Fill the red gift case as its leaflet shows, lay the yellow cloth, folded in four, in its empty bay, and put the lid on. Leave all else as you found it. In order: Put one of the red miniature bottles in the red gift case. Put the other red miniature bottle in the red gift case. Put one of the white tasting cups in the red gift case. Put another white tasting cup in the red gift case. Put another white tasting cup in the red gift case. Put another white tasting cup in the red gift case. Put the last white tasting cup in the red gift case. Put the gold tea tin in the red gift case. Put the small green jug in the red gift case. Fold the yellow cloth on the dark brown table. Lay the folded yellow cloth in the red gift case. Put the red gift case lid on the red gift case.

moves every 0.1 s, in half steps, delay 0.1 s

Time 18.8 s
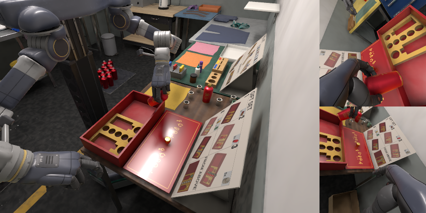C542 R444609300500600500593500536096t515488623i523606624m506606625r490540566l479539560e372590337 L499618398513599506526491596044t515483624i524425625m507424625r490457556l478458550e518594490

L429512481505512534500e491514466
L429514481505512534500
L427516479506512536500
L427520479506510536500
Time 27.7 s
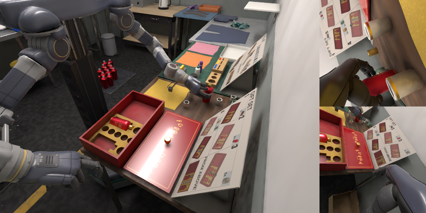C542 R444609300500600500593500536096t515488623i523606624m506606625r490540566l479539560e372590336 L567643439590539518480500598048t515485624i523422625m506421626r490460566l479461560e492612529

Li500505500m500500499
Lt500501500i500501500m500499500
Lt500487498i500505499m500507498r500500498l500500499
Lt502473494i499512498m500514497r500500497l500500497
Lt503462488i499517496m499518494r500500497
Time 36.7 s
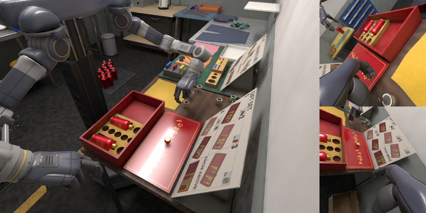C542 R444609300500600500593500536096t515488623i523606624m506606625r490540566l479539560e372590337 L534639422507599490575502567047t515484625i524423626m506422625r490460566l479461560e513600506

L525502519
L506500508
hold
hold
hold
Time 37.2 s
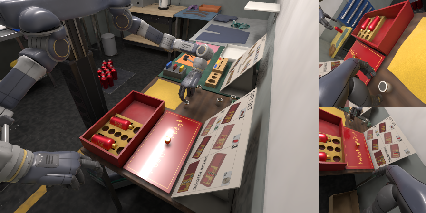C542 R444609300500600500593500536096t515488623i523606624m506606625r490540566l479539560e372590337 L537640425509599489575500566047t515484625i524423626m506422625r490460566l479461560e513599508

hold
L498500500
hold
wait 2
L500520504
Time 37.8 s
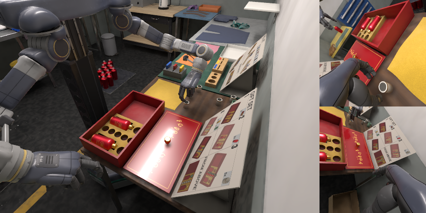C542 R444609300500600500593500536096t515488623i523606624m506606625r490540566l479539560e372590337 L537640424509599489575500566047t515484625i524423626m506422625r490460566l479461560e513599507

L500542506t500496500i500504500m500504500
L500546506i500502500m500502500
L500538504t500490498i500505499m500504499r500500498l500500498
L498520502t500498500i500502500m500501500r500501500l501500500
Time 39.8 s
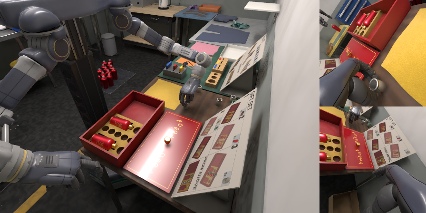C542 R444609300500600500593500536096t515488623i523606624m506606625r490540566l479539560e372590337 L537650425509599489575500566023t515473624i524435626m507434625r490460563l479461557e511603507

Lr500500497
Lr500500497l500500498
hold
L498494502r500499497l500500498
L498470502
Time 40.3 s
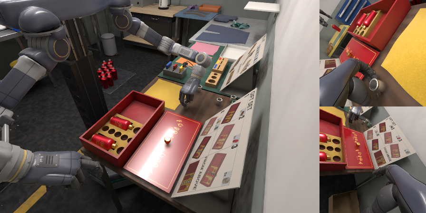C542 R444609300500600500593500536096t515488623i523606624m506606625r490540566l479539560e372590337 L537650425509599489575500566023t515473624i524435625m507435625r490460559l479460554e511603507

L496446500
L483434487r500499499l500499499e518472497
L465434469
L442452452
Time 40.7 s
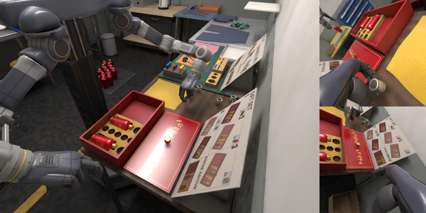C542 R444609300500600500593500536096t515488623i523606624m506606625r490540566l479539560e372590337 L536640424509599489575500566023t515473624i524435625m507435625r490459557l479460552e513600507

L427472439r499499499l500499499
L421480433
L423480433500500500500e510494456
L423480435e512488451
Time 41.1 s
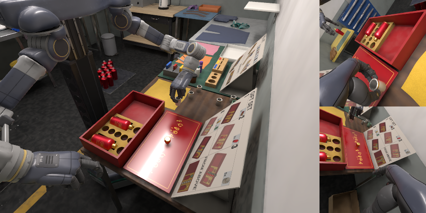C542 R444609300500600500593500536096t515488623i523606624m506606625r490540566l479539560e372590337 L519632409509599490575500566023t515473624i524435625m507435625r490458556l478458551e515599498

L421480435e508490446
L421480435t502488497m499505498r500499499e503492442
L423480435i499507498e501488436
L423480435e499486432
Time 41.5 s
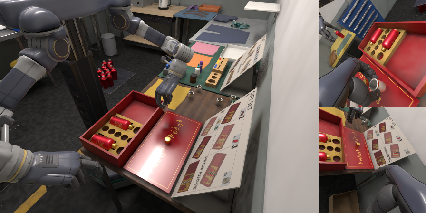C542 R444609300500600500593500536096t515488623i523606624m506606625r490540566l479539560e372590337 L504628395509599490575499566023t515473624i524435625m506435625r490458556l478458551e516597489

L423482435e497482428
L423480433
L423480435
L423482435
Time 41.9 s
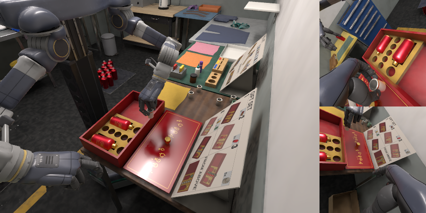C542 R444609300500600500593500536096t515488623i523606624m506606625r490540566l479539560e372590337 L485624378509599490575500566023t515473624i524435625m506435625r490457556l478458551e515592469

L425486437t502486497i499508498
L436510447m500505498e473490441
L450538460t502484496i498509498m500506498e474504459
L471558479e479522483
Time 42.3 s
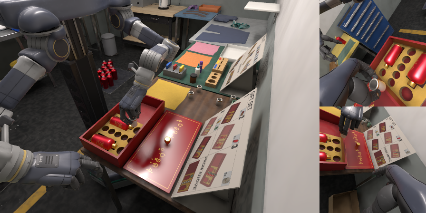C542 R444609299500600500593500536096t515488623i523606624m506606625r490540566l479539560e372590337 L470624364509599490575499566022t516472624i524435626m506435625r490457556l478458551e509590456

L490568496i498510497e484532501
L500564502i499510497e488530509
L500552504
L500530504
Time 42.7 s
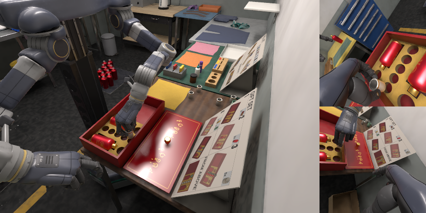C542 R444609300500600500593500536096t515488623i523606624m506606625r490540566l479539560e372590336 L468637362509599490575500566022t516472624i524435626m506435625r490457556l478458551e507595456

hold
hold
hold
hold
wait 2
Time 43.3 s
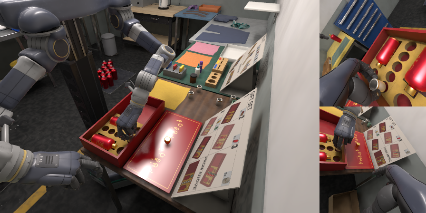C542 R444609300500600500593500536096t515488623i523606624m506606625r490540566l479539560e372590336 L468641363509599490575500566022t516472624i524435626m506435625r490457556l478458551e506597457

L500496502
hold
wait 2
L498502504500500502500
L498506504500502504500
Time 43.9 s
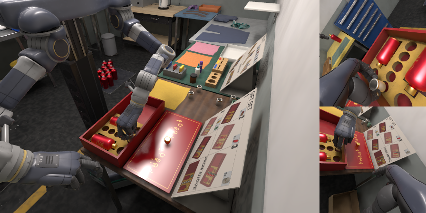C542 R444609300500600500593500536096t515488623i523606624m506606625r490540566l479539560e372590336 L468640362509599490575500566022t516472624i524435626m506435625r490457556l478458551e506597457

L500508502500502504500
L500508502
L498510504
L498510504
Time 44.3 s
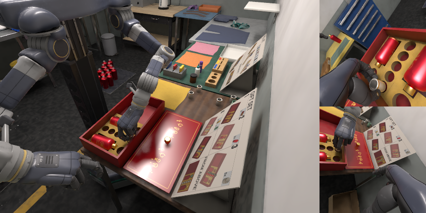C542 R444609300500600500593500536096t515488623i523606624m506606625r490540566l479539560e372590336 L468643363507599490576502565022t516472624i524435626m506435625r490457556l478458551e505599457

L500510502
L500510502
L498510502
L498508502
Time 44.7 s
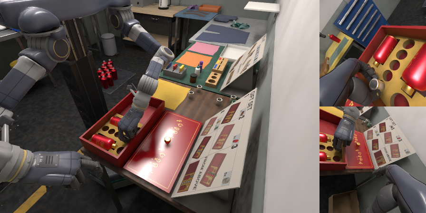C542 R444609300500600500593500536096t515488623i523606624m506606625r490540566l479539560e372590337 L468645363507599490576501565022t516472624i524435626m506435625r490457556l478458551e505599457

L498508504
L500510504
L500508502t500492498i499505499m500503499
Lt499500500i500501500m500501500
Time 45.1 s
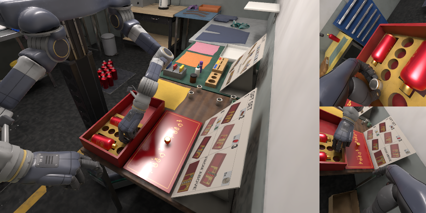C542 R444609300500600500593500536096t515488623i523606624m506606625r490540566l479539560e372590336 L468648363507599490575502566023t515473624i524435626m506435625r490457556l478458551e504601458

Lt500501500i500498500m500498500
Lt501502500i500497500m500497500
Lt501503500i500496500m500496500
Li500497500m500497500
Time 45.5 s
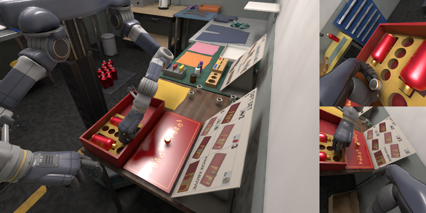C542 R444609300500600500593500536096t515488623i523606624m506606625r490540566l479539560e372590336 L468648363507599490576501565029t515476625i524432626m506432625r490457556l478458551e504601458

Li500496500r500501502l500501501
Li500498500r500502506l501503503
Lr500501504l501502505
Lr500503504
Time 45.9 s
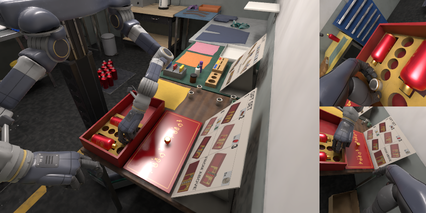C542 R444609300500600500593500536096t515488623i523606624m506606625r490540566l479539560e372590336 L468648363507599490576501565033t516477625i524429626m506430625r490459560l479461554e504601458

Lt499500500m500499500r500501505l500500502
Ll500499503
Lr500499503
Ll500500502
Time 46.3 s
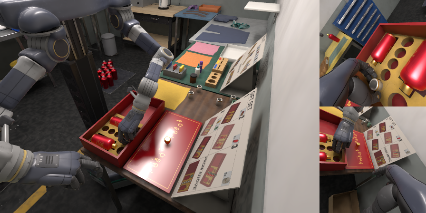C542 R444609300500600500593500536096t515488623i523606624m506606625r490540566l479539560e372590336 L468648363507599490576501565033t515477625i524429626m506429625r490460565l478460558e504601458

Lr500500501
L498484504l500500501
L498454504l501500501
L504428506t500507500i499493499m500493500e518468495
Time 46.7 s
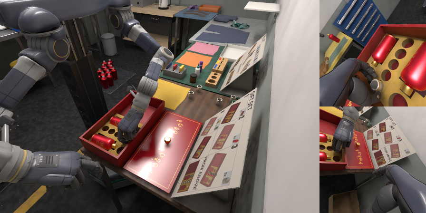C542 R444609300500600500593500536096t515488623i523606624m506606625r490540566l479539560e372590336 L468643363507599490576502565033t515477625i524429626m506429625r490460566l478460559e505599457

L513410513500496500500e526460501
L529422533502492502500e531470523
L553458558502488502500e532494555
L569488575502484502500e527514579
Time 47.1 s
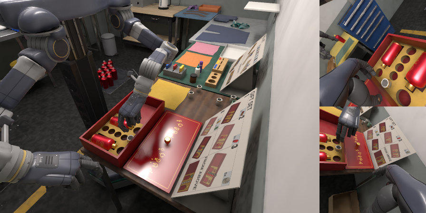C542 R444609299500600500593500536096t515488623i523606624m506606625r490540566l479539560e372590337 L473629367507599490573502569046t515484625i523422625m506422625r490460566l479460559e510593459

L573504579502480504500e520522587
L571510579502480504500e514522587
L569514579502482502500
L571512577504482502500
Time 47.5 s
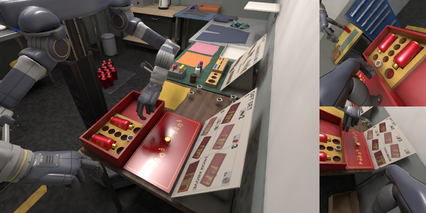C542 R444609300500600500593500536096t515488623i523606624m506606625r490540566l479539560e372590337 L491630387506600492561503579047t515484625i523422625m506422625r490460566l479460559e515599484

L573510577504482502500
L573510577502482502500e491512578
L571512579502482502500e487510575
L571512579502482504500e483510569
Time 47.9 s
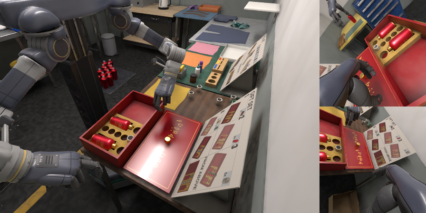C542 R444609300500600500593500536096t515488623i523606624m506606625r490540566l479539560e372590337 L507633404505600495549502587047t515484625i523422625m506422625r490460566l479460559e512603501

L571512579502482504500e481508563
L573512579504482502500
L573510577504482502500
L573510577502482502500
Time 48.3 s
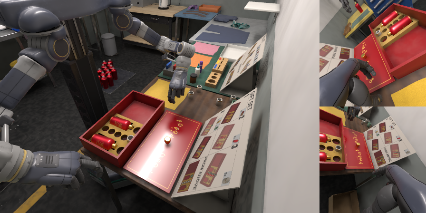C542 R444609300500600500593500536096t515488623i523606624m506606625r490540566l479539560e372590337 L523636421503600497536502593047t515484625i523422625m506422625r490460566l479460559e507605515

L571512579502482502500e482498543
L571512579502482502500e486492539
L573510577502480502500e489492530
L565510569502482502500e493494522
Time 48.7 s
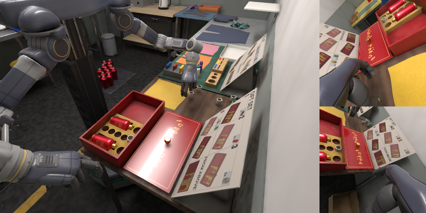C542 R444609300500600500593500536096t515488623i523606624m506606625r490540566l479539560e372590337 L539638438501600499522501598047t515484625i523422625m506422625r490460566l479460559e503604523

L550508556502488502500
L532504537502492500500
L513500515
hold
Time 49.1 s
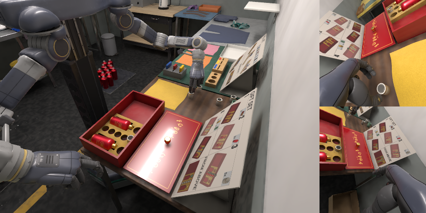C542 R444609300500600500593500536096t515488623i523606624m506606625r490540566l479539560e372590337 L547640446500600500515500599047t515484625i523422625m506422625r490460566l479460559e502604526

hold
hold
hold
L498500502
L498502500
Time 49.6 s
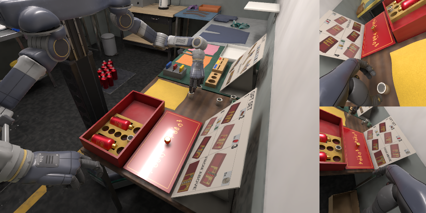C542 R444609300500600500593500536096t515488623i523606624m506606625r490540566l479539560e372590337 L547640446500600500515500599047t515484625i523422625m506422625r490460566l479460559e502604526

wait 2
L498498502
hold
L498510504
L500532506500500502500
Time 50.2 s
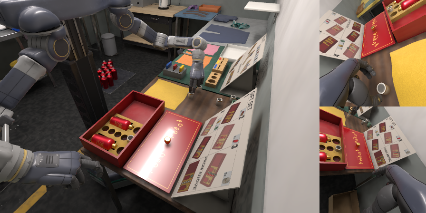C542 R444609300500600500593500536096t515488623i523606624m506606625r490540566l479539560e372590337 L547640446501600500516500599047t515484625i523422625m506422625r490460566l479460559e502604526

L500544504t500497500
L500542502t501492499i500502500m500503499r500500499
L498528502t500496500i500503500m500503500r500500501
L498512502t500496499i500501500m500501500r500499500
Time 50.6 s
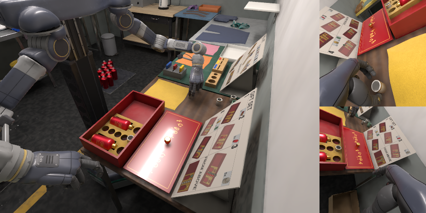C542 R444609300500600500593500536096t515488623i523606624m506606625r490540566l479539560e372590337 L547648447499600500516500599043t515481624i523422625m506423625r490460566l479460559e500607525

Lt500492499i500504500m500504500r500499498l500500498
Lt500499500i501500500m500501500r500500499l500501500
L500498502t500496500i500503500m500503500r500500499l500500499
Lt500499501i500504501m500504501r500500501l500500501
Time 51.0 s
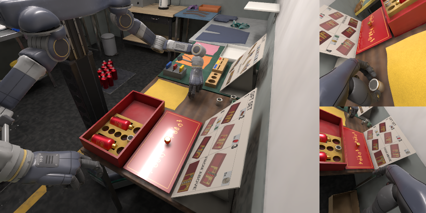C542 R444609300500600500593500536096t515488623i523606624m506606625r490540566l479539560e372590337 L547650447500600500515500599033t515474624i524426625m506427625r490459565l479461558e500608524

Li500504500r500500501l500500501
Lt500497500i500505500m500505500
Lt500496500i500506500m500506500
Lt500496500m500506500
